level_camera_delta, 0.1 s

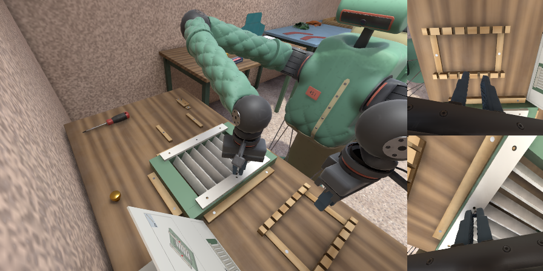R 118 451 349, 0 100 0, -99 0 14, 8. L 282 373 206, 0 100 0, -92 0 -40, 22. Camera 532, 2 67 75, 100 -3 0

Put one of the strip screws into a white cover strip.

R502508500500500500492
